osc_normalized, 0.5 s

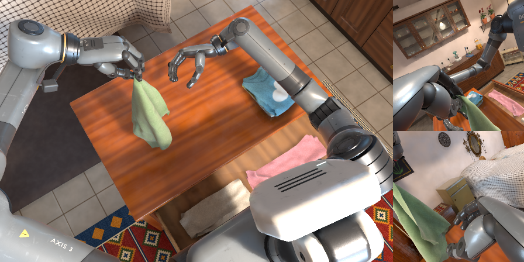R 551 -99 991, -49 77 -42, 84 54 0, 38, tips 17 20 124, 26 74 125, 6 74 124, -15 74 121. L 517 39 1186, -28 -31 -91, 20 91 -37, 0, tips 15 -48 120, 24 -54 124, 6 -57 125, -13 -50 121. Base. Camera 110 117 1834, 31 -18 -93, -53 -85 -1

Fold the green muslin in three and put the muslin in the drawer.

[-0.117, 0.111, -0.036, 0.093, 0.039, -0.203, 0.26, 0.000, 0.000, 0.000, -0.001, -0.006, 0.000, 0.000, -0.015, 0.000, 0.001, -0.009, 0.000, 0.000, 0.000, 0.000, 0.000, 0.000, 0.000, 1.00, 0.000, 0.000, 0.000, 0.000, 0.000, 0.000, 0.000, 0.000, 0.000, 0.000, 0.000, 0.000, 0.000, 0.000, 0.000]
